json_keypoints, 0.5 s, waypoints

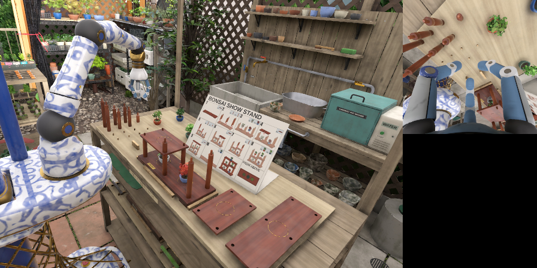R 497 269 215, 1 -2 -100, 43 -90 2, 36, tips 0 -26 147, 22 13 146, -22 13 146. Base. Camera -54 -847 640, 60 66 -46, 77 -64 8
{"arm": {"points": [496.7, 271.0, 334.5, 485.2, 294.3, 214.1, 509.6, 243.7, 215.1], "thumb": [0.0, -26.3, 146.5], "index": [22.4, 12.9, 146.4], "middle": [-22.4, 13.4, 146.1]}, "base": [0.0, 0.0, 0.000]}

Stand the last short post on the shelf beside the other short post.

{"arm": {"points": [524.9, 368.9, 220.5, 512.5, 392.5, 100.1, 540.9, 343.8, 100.9], "thumb": [0.0, -26.3, 146.6], "index": [22.3, 12.8, 146.0], "middle": [-22.5, 13.5, 146.1]}, "base": [0.0, -0.1, 0.000]}
